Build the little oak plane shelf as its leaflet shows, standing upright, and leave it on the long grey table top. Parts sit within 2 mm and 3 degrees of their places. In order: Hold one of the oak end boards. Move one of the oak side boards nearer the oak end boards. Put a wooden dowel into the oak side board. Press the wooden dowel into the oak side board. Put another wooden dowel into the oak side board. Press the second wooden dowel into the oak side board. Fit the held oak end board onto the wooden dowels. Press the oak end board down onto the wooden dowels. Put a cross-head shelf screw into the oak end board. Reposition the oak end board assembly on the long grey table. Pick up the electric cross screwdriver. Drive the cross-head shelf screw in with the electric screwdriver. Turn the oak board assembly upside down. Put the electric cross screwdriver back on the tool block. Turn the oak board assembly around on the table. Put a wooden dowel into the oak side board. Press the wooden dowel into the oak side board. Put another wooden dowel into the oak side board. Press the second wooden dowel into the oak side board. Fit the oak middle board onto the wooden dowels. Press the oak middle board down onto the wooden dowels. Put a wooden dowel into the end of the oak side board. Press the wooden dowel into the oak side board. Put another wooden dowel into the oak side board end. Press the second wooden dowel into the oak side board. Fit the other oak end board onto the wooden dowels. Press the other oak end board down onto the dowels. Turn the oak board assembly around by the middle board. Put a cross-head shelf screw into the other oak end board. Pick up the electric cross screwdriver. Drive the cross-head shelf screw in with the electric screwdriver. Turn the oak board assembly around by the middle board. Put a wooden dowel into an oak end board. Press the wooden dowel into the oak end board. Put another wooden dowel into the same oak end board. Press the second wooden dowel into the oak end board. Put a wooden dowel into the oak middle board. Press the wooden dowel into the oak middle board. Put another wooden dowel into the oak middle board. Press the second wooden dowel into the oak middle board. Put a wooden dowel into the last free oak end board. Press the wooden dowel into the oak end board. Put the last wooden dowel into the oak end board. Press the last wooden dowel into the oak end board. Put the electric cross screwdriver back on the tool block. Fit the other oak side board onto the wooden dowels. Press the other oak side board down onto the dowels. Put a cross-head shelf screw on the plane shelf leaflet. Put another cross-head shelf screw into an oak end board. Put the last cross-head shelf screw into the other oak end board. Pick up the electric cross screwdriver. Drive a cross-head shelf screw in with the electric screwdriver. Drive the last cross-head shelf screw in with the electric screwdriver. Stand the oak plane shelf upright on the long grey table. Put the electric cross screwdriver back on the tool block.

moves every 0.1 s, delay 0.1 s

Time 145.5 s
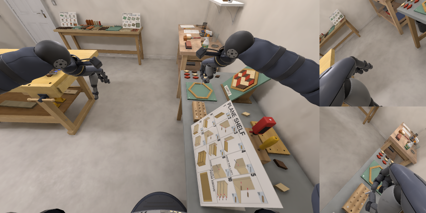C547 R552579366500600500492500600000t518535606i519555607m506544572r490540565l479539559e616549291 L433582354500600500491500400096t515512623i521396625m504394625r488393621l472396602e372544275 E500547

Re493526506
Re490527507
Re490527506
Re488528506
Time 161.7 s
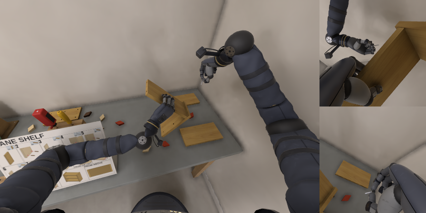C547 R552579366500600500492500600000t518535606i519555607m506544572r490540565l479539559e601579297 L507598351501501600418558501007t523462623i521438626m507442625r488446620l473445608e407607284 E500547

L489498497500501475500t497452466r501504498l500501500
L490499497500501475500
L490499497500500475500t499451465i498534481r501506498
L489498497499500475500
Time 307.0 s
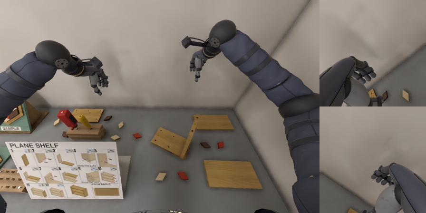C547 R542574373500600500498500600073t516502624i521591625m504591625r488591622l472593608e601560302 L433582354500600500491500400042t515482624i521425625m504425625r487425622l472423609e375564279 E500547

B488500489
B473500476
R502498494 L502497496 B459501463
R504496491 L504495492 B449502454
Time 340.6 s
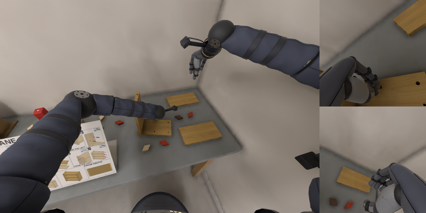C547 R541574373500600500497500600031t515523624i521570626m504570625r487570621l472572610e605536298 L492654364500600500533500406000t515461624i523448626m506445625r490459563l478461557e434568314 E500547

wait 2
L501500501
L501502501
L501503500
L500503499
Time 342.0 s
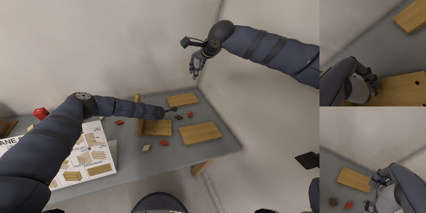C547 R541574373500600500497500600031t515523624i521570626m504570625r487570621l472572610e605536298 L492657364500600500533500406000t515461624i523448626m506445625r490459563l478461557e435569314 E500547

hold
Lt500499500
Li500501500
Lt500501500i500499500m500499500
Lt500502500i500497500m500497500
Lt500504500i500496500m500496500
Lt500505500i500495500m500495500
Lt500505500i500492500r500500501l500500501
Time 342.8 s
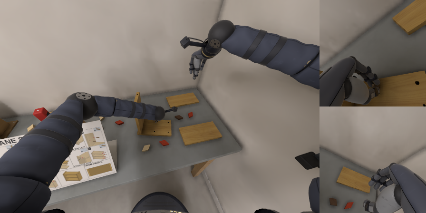C547 R541574373500600500497500600031t515523624i521570626m504570625r487570621l472572610e605536298 L492657364500600500533500406004t515463624i523446626m506442625r490459563l478461557e435569314 E500547

Lr500500502l500500502
hold
Lm500499500l501500501
Lr500501501
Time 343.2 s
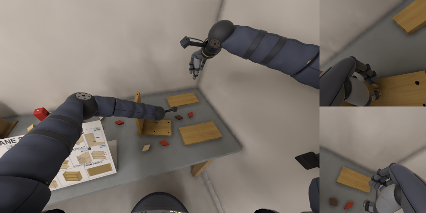C547 R541574373500600500497500600031t515523624i521570626m504570625r487570621l472572610e605536298 L492657364500600500533500406015t515468624i523438626m506438625r490459565l479461559e435569314 E500547

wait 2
L498492503
L497485507
L496491509
L496503509
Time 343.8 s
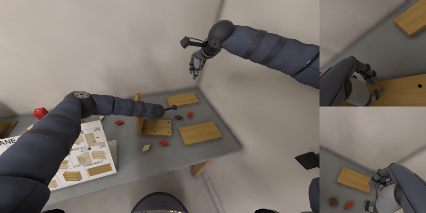C547 R541574373500600500497500600031t515523624i521570626m504570625r487570621l472572610e605536298 L492654366500600500533500406015t515468624i523438626m506438625r490460566l479461559e434568314 E500547

L498509506
L499511503
L499514501
L499516501t502498500
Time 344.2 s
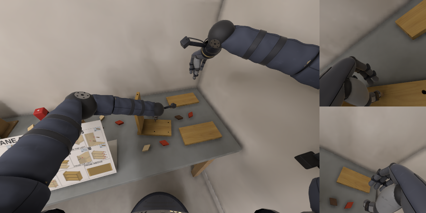C547 R541574373500600500497500600031t515523624i521570626m504570625r487570621l472572610e605536298 L491655369500600500533500406017t513470625i523438626m506438625r490460566l479461559e434569315 E500547

L498515501t503498500
L498513501
Lt504497500
Lt505497500
hold
Lt506497500
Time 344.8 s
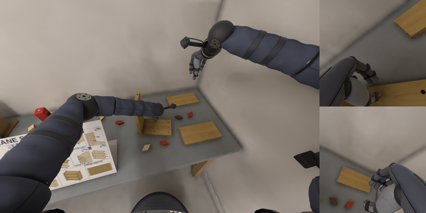C547 R541574373500600501497499600031t515523624i521570626m504570625r487570621l472572610e605536299 L491656370501600500533499406017t513470624i523438626m506438625r490460566l479461559e435570315 E500547

L498510501t506496500e503501500
L498497501e499493501
L499479503501501501500t506496501e494484502
L501461510501506500500t503497500e490475503
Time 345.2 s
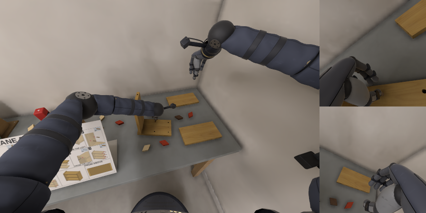C547 R541575373500600500497500600031t515523624i521570626m504570625r487570621l472572610e605536298 L491654369500600499533499406014t518467624i523438626m506438625r490460566l479461559e434569314 E500547

L502451515500511500500t498501500e487471502
L502448518500512500500t496502500e489470501
L501449519500512500500e490469500
L500450520500513500500
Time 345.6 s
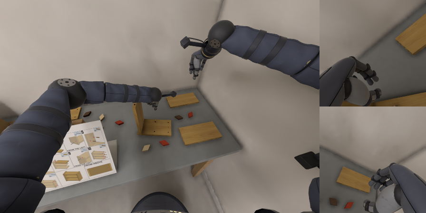C547 R541574373500600500497500600031t515523624i521570626m504570625r487570621l472572610e605536298 L491633376500600500518500402014t516467625i523438626m506438625r490460566l479461559e430557316 E500547

L497450519500514500500t499501500
L487450514500514500500
L478452508500514500500e472474490
L469457502500514500500
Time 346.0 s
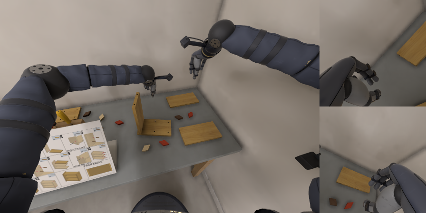C547 R541574373499600500497500600031t515523624i521570626m504570625r487570621l472572610e605536298 L488611383500600500497500400015t515468625i523438626m506438625r490460566l479461559e423545314 E500547

L462463497500514500500
L456470493500512500500
L453476490500510500500
L451485486500508499500e457496473
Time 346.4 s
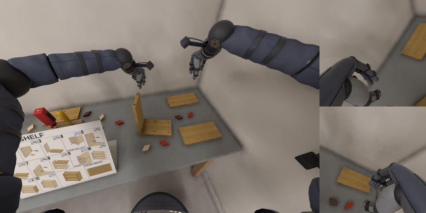C547 R541574373500600500497500600031t515523624i521570626m504570625r487570621l472572610e605536298 L470596381499600500478500402016t515468625i523438626m506438625r490460566l479461559e406538306 E500547

L450493483499505500500e459498470
L449498481499503500500e462503469
L450500480500503500500e464505467
L450502480
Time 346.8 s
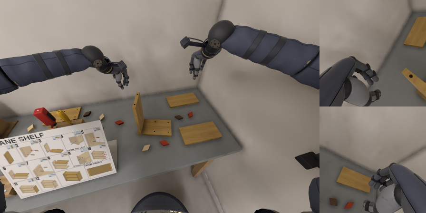C547 R541574373500600500497500600031t515523624i521570626m504570625r487570621l472572610e605536298 L448592374500600501471501404016t515468625i523438626m506438625r490460566l479461559e388538293 E500547

L450502480499502500500
L449502480499502500500
L450502480499502500500
L450502480499502500500
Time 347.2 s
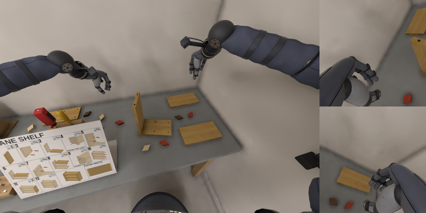C547 R541574373500600500497500600031t515523624i521570626m504570625r487570621l472572610e605536298 L426593365500600500468500405016t515468625i523438626m506438625r490460566l479461559e374542277 E500547

L450502480500502500500
L450502480500502500500e485506464
L450502480500503500500
L450501481
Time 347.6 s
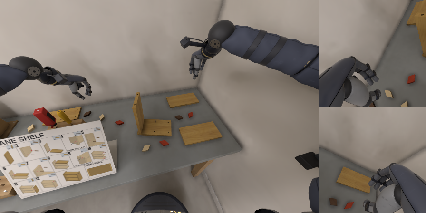C547 R541574373500600500497500600031t515523624i521570626m504570625r487570621l472572610e606536298 L404594356500600501464501407016t515468625i523438626m506438625r490460566l479461559e366546261 E500547

L449502481499502500500
L449502480499502500500
L450501480500502501500
L450501480500503501500
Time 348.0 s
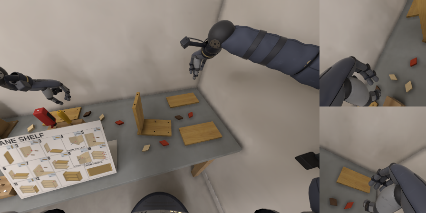C547 R541574373500600500497500600031t515523624i521570626m504570625r487570621l472572610e606536298 L381595347500600500461500408016t515468625i523438626m506438625r490460566l479461559e362550248 E500547

L450501480
L450502481499502500500
L450502481499502500500
L450502481500502500500
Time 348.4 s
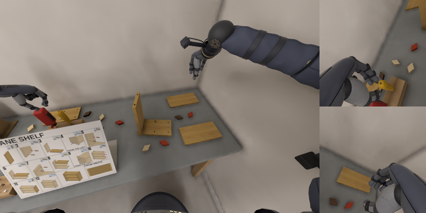C547 R541574373500600500497500600031t515523624i521570626m504570625r487570621l472572610e605536298 L359596338500600500458500409016t515468625i523438626m506438625r490460566l479461559e361551241 E500547

L449502480500502500500
L450502479500502501500
L451503479500502501500
L455509475500500500500
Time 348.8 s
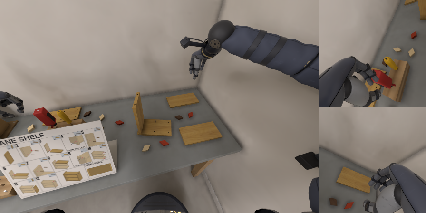C547 R541574373500600500497500600031t515523624i521570626m504570625r487570621l472572610e606536298 L336597329500600500455501411016t515468625i523438626m506438625r490460566l479461559e361552240 E500547

L461516471499497500500
L470523465499492501500
L481530462500489501500
Re500499500 L491535460500487500500e501511457
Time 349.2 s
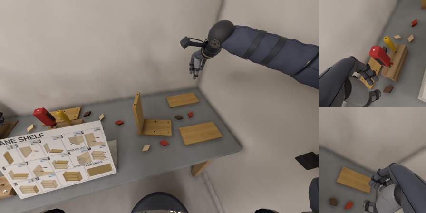C547 R541575373500600500497500600031t515523624i521570626m504570625r487570621l472572610e606536297 L321605315500600500462500407016t515468625i523438626m506438625r490460566l479461559e361552238 E500547

L497537461500486500500
L500538462500486500500
L500538461500486500500
L500538462500486500500
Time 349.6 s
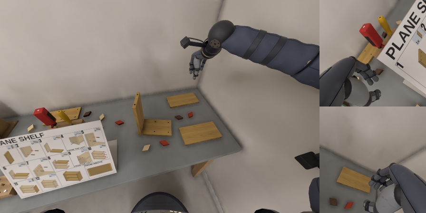C547 R541574373500600500497500600031t515523624i521570626m504570625r487570621l472572610e606536298 L319622298500600500483500402016t515468625i523438626m506438625r490460566l479461559e362557220 E500547

L500538461500485500500
L500537461500485500500
L500536462500486500500
L499533467500488500500
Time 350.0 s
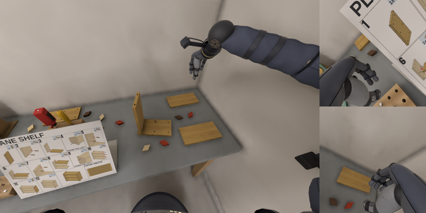C547 R541574373500600500497500600031t515523624i521570626m504570625r487570621l472572610e605536298 L319638281500600500505500400016t515468625i523438626m506438625r490460566l479461559e366559205 E500547

L499526474500490500500
L500515485
hold
L500500500500500501500
